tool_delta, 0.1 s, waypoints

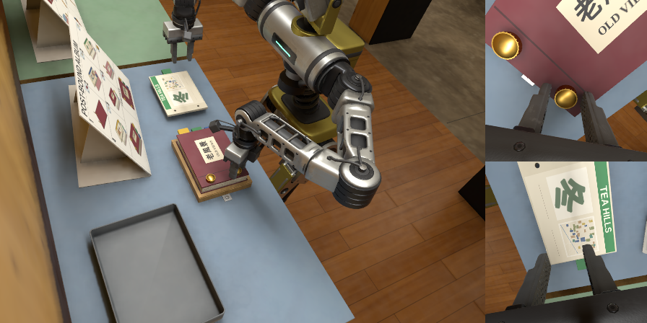R -72 765 1047, 0 100 0, -90 0 -44, 40. L 123 836 671, 0 100 0, 53 0 85, 36. Base. Camera 906, 12 76 64, 99 -16 0

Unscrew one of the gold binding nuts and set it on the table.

R500500500500500500500 L499499501500500500500 B500500500
